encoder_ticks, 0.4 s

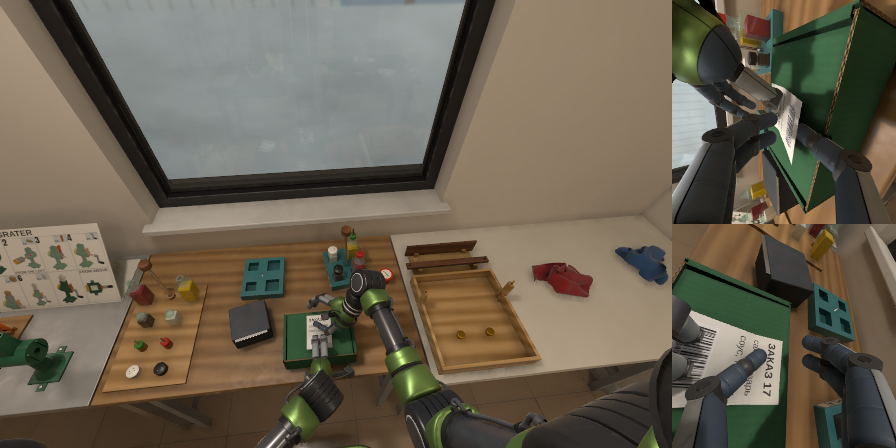R joints -12 9 80 31 -100 -19, 517 15 113, 31 70 -64, 83 12 54, 38, tips 0 -28 145, 12 28 146, -12 27 146. L joints -50 -15 102 -18 -72 53, 424 7 112, 89 -1 -46, -46 0 -89, 18, tips 0 20 146, 12 -16 147, -12 -15 146. Torso joints 816. Base. Camera 111 -8 971, 67 -7 -74, -10 -99 0
1915,2145,2954,2404,914,1830,38,0,-28,145,12,28,146,-12,27,146,1478,1873,3208,1847,1225,2651,18,0,20,146,12,-16,147,-12,-15,146,816,0,0,2048

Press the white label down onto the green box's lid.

1914,2143,2949,2400,925,1827,47,0,-36,147,12,28,146,-12,27,146,1460,1864,3221,1846,1212,2671,15,0,17,146,12,-17,147,-12,-15,146,816,0,0,2048
